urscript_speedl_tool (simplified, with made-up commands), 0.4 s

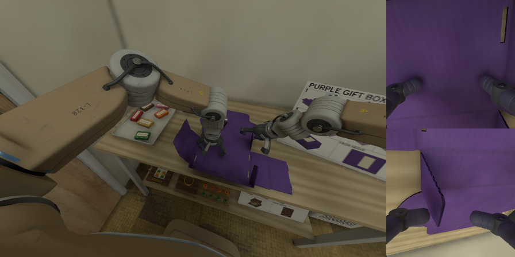R 262 449 400, -13 82 56, -95 -27 17, 41, tips 0 -30 131, 0 28 131. L 83 504 351, 8 98 16, -90 0 43, 66, tips 0 41 142, 0 -41 142. Base. Head 19 45. Camera 518, 0 71 71, 100 0 0

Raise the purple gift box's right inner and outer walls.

right: speedl(in_tool([0.088, -0.155, -0.102, 0.17, 0.42, 0.10]), a=5)
right: rq_move(175)
right: set_thumb([0.000, 0.000, 0.000])
right: set_index([0.000, 0.000, 0.000])
left: speedl(in_tool([0.000, 0.000, 0.000, 0.00, 0.00, 0.00]), a=5)
left: rq_move(95)
left: set_thumb([0.000, 0.000, 0.000])
left: set_index([0.000, -0.003, -0.002])
set_base([0.000, 0.000, 0.000])
set_head([0.00, 0.00])
